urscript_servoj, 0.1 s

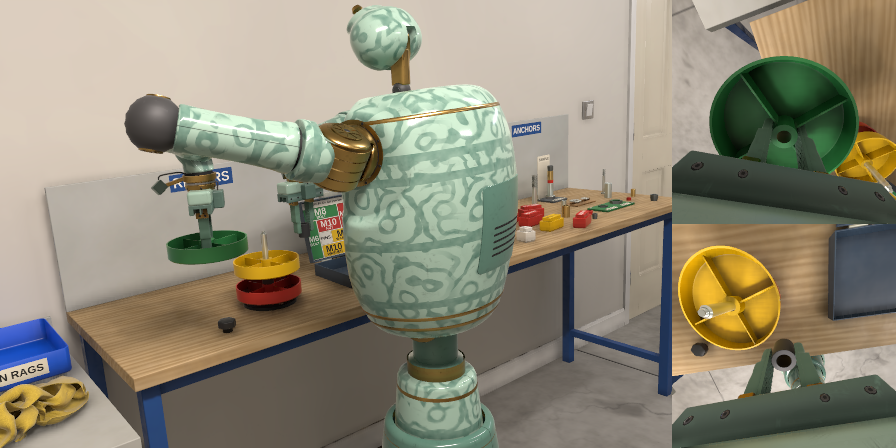R joints 102 25 -100 112 -116 98 -110, 394 -68 195, -1 0 -100, -26 -97 1, 29. L joints 125 55 -121 121 129 -92 128, 397 255 230, 0 0 -100, 66 -75 0, 31. Torso joints 384. Base. Camera -601 1148 532, 58 -79 -21, -81 -58 -8
servoj([1.7783, 0.4419, -1.7403, 1.9487, -2.0288, 1.7129, -1.9120]) # right
rq_move(188) # right
servoj([2.1756, 0.9652, -2.1116, 2.1114, 2.2435, -1.5981, 2.2402]) # left
rq_move(184) # left
set_torso([0.384])
set_base([0.000, 0.000, 0.0000])

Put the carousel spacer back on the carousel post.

servoj([1.8270, 0.3262, -1.7265, 1.7181, -1.9633, 1.7457, -2.0485]) # right
rq_move(255) # right
servoj([2.1768, 0.9660, -2.1111, 2.1114, 2.2454, -1.5988, 2.2397]) # left
rq_move(255) # left
set_base([0.000, 0.000, 0.0002])
